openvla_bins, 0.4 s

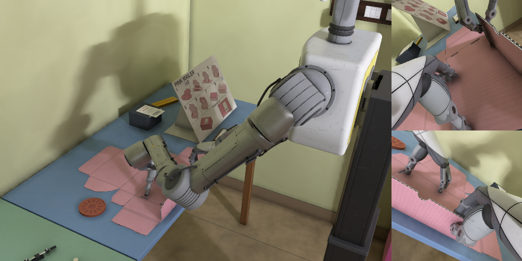R 12 154 1713, -18 83 53, -85 -40 35, 2, tips 18 46 129, 24 64 133, 7 64 132, -11 69 132. L -159 206 1681, -4 84 53, -31 50 -81, 100, tips 9 8 133, 25 -108 135, 6 -108 135, -11 -109 131. Base. Camera 1051, 3 -86 -51

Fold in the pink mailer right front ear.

129 129 127 129 125 127 0 126 126 130 128 129 129 128 127 128 128 126 128 128 128 128 128 128 128 209 128 128 128 128 128 128 128 128 128 128 128 128 128 128 128
